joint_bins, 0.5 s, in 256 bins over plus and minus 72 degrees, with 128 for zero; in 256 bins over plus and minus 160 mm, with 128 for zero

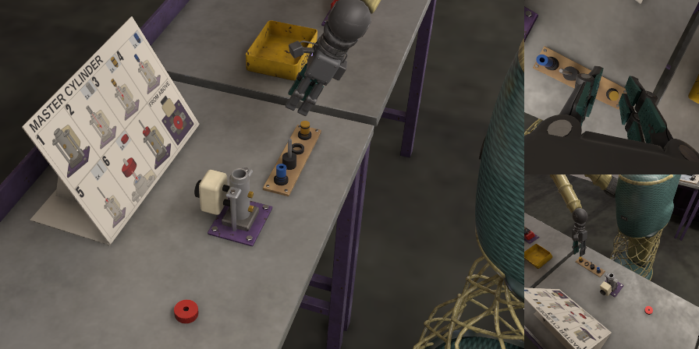R joints 138 27 43 131 84 42 81, 616 -46 129, 39 13 -91, 30 -95 0, 38. Torso joints 609. Base. Camera 45 1307 1227, 33 -67 -67, -90 -44 0

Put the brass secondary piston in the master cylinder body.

121 129 123 130 112 127 140 85 128 128 128 128
